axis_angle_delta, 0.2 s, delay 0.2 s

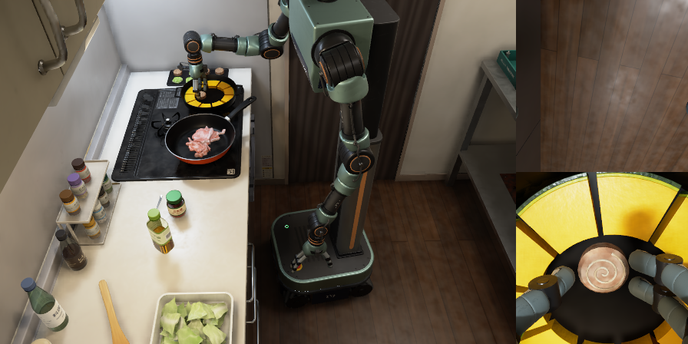R 468 -393 937, 0 0 -100, -33 -94 0, 41, tips 0 -30 146, 12 28 146, -12 28 147. L 140 316 555, 10 9 -99, -99 4 -9, 126, tips 0 75 145, 12 -74 147, -12 -74 147. Base. Camera 434 1231 2063, -8 -69 -72, -99 16 -5

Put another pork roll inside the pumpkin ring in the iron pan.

right position: -0.8 -2.8 5.6; rotation: 0.01 -0.07 1.00 17.7; gripper: 4.3; thumb: 0.0 0.0 0.0; index: 0.0 0.1 0.0; middle: 0.0 0.0 0.0
left rotation: -0.06 -1.00 -0.05 0.1
base: 0.0 0.0 0.0
